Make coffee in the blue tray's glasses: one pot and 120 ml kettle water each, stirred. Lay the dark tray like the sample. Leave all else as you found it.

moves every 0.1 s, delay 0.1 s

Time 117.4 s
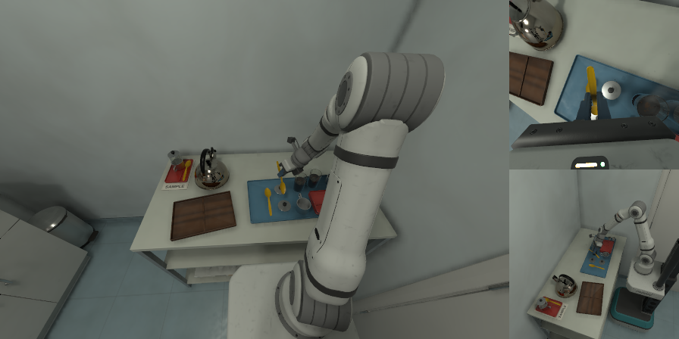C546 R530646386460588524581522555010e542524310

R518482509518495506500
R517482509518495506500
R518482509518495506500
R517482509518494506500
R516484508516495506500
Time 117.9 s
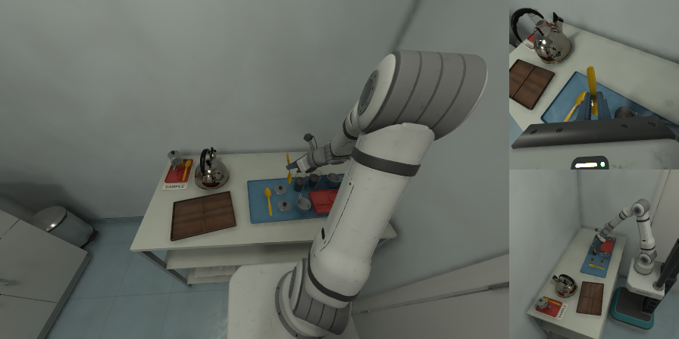C546 R539637390448572546573511567010e548523307

R513486506514496505500
R509490504510497503500
R506494502506498502500
R503497501503499501500
hold
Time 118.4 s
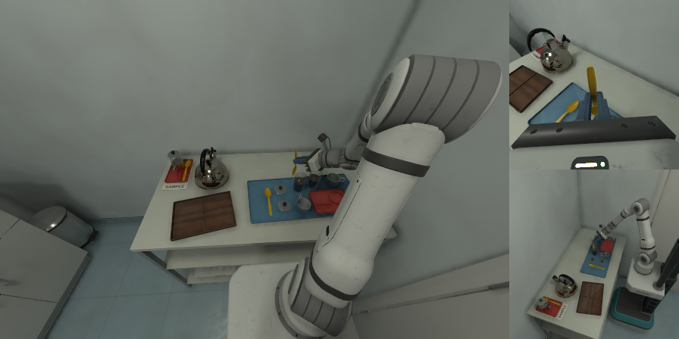C546 R546631393439557556568501573010e554524308

hold
hold
hold
R507499500
R516499500
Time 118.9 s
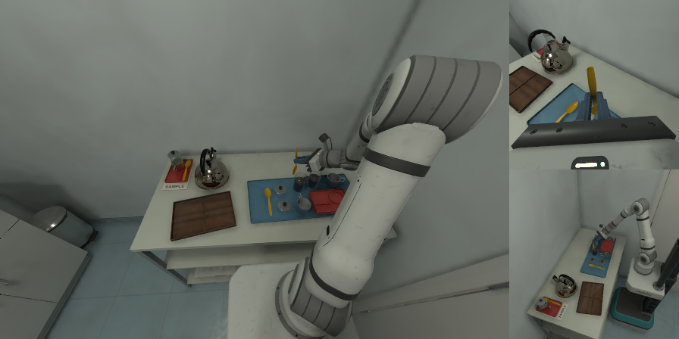C546 R546630393439556556568500573010e554525308

R525503500
R529510500
R520521500
R508532500
R500536501
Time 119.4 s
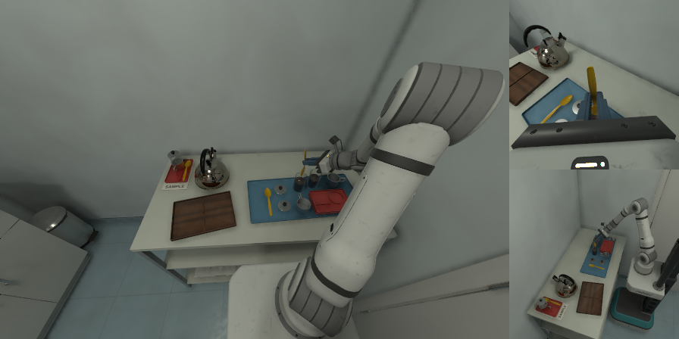C546 R557634393439556556568500574010e561528311

R499535501
R501530499
R502524498
R502517498
R502511498
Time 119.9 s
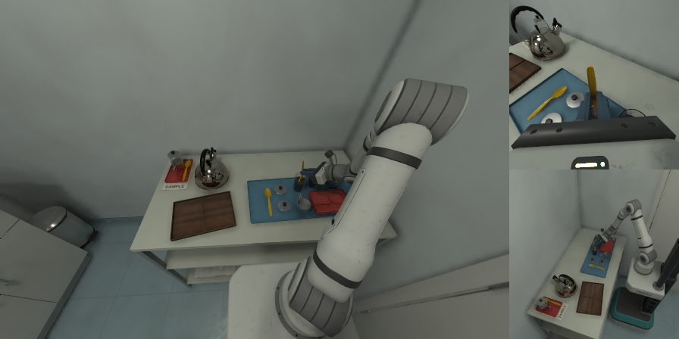C546 R557651393439556556568500573010e568536321

R501506498
hold
R500500500
hold
hold
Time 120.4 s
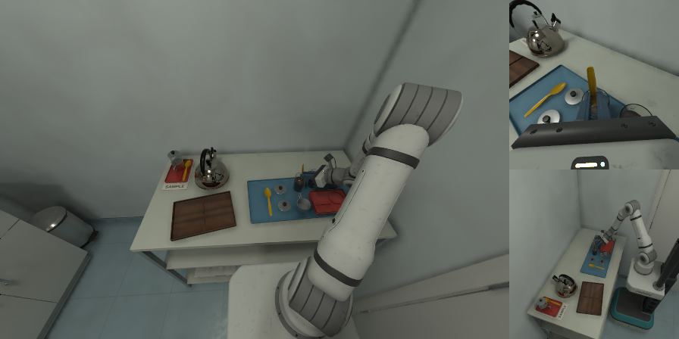C546 R558654392439556556568500573010e569538323

hold
R501500503
R502500506
R498500507
R492499506
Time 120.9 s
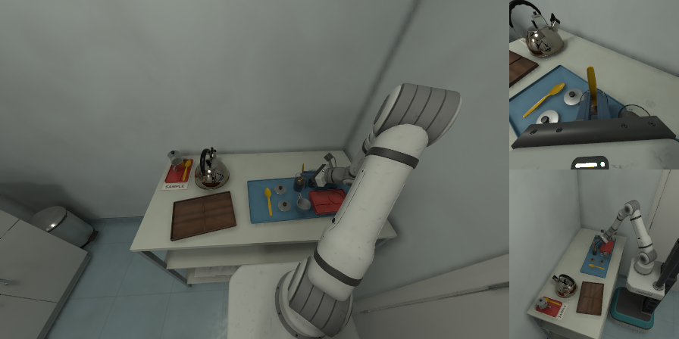C546 R558654393439556556568500573010e569539324

R489499501
R492500496
R500500491
R506500490
R510500492
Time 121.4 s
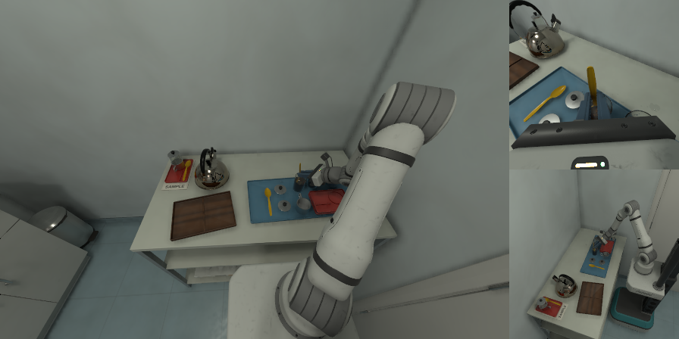C546 R555654394439556556568500573010e568538324

R511500497
R507499504
R501500509
R494500511
R490500508
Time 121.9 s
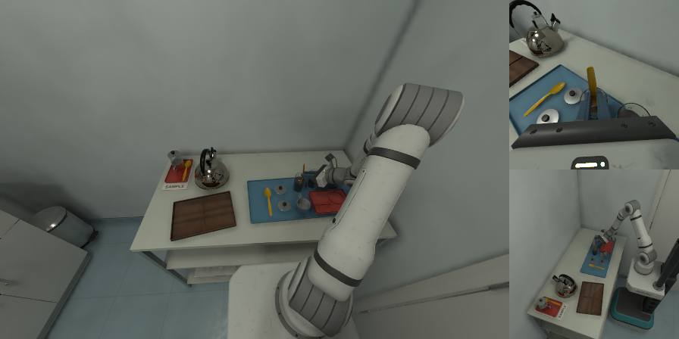C546 R558654393439556556568500573010e570538323

R490500502
R493500495
R499499491
R505499490
R510500492
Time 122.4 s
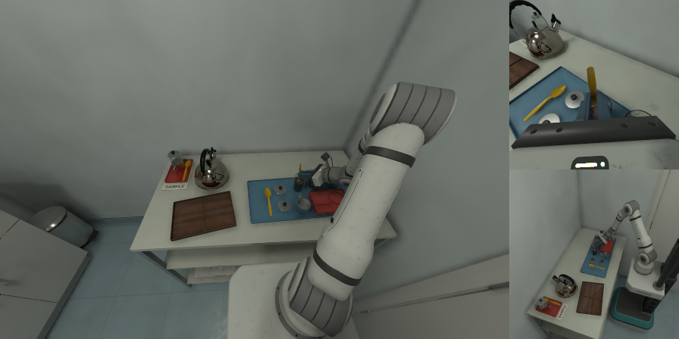C546 R555654393439556556568500573010e568538324

R511500497
R507500505
R501500510
R494500510
R490500507
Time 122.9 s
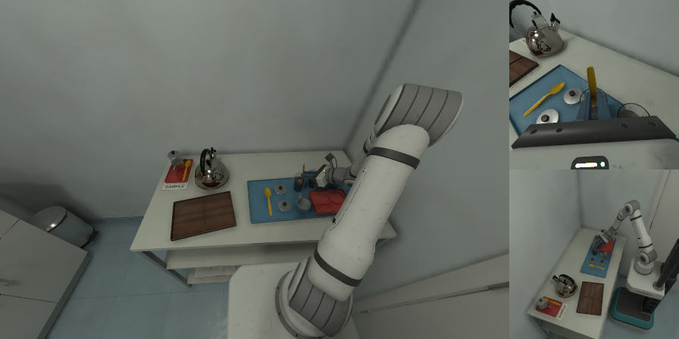C546 R558654393439556556568500573010e570539323

R490499501
R493499496
R499500491
R505500490
R510500492
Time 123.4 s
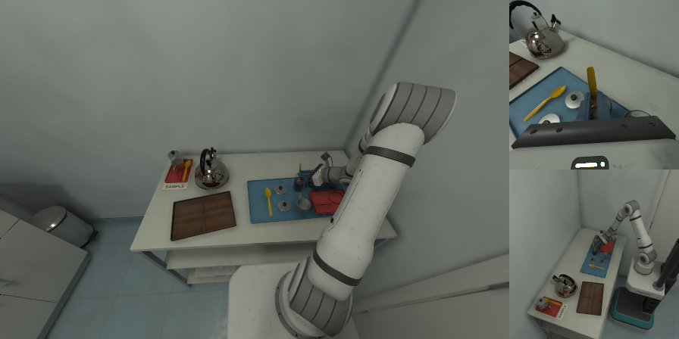C546 R555654393439556556568500573010e568538324

R511500497
R507500504
R501500510
R494500511
R490500508
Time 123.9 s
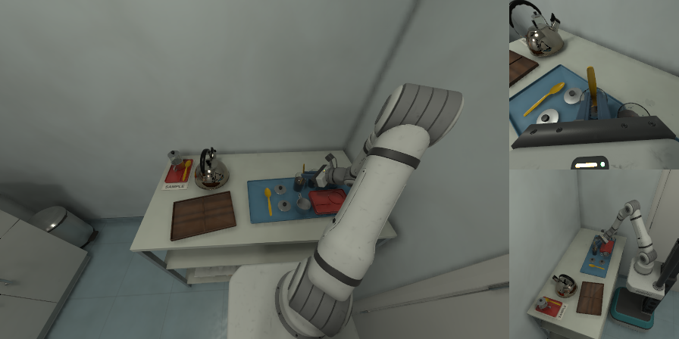C546 R558654393439556556568500573010e570539323

R490499501
R493499495
R499500491
R505500490
R510500493
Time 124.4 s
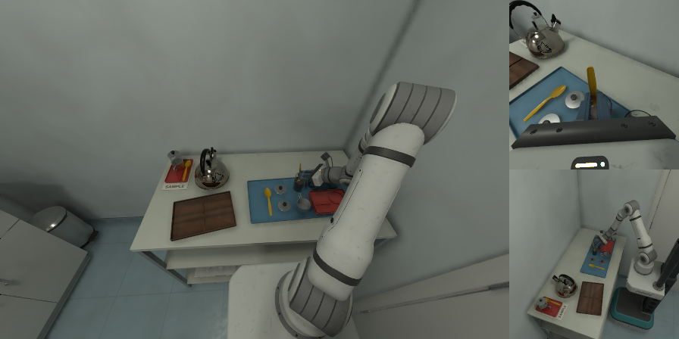C546 R555654393439556556568500573010e568538324

R511500497
R507500504
R501500509
R494499510
R490500508
